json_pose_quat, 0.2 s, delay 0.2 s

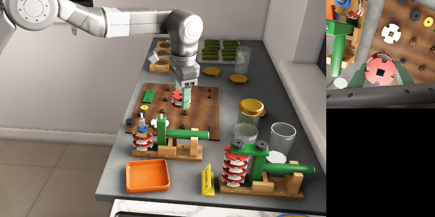R 674 -352 120, -1 1 -100, 60 80 0, 57. Base. Camera 28 -770 596, 67 50 -55, 60 -80 -1
{"arm": {"position": [0.674, -0.352, 0.120], "rotation": [0.006, -0.315, -0.949, -0.001], "gripper": 0.057}, "base": [0.000, 0.000, 0.000]}

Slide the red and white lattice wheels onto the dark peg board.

{"arm": {"position": [0.687, -0.356, 0.053], "rotation": [0.004, -0.316, -0.949, -0.001], "gripper": 0.048}}
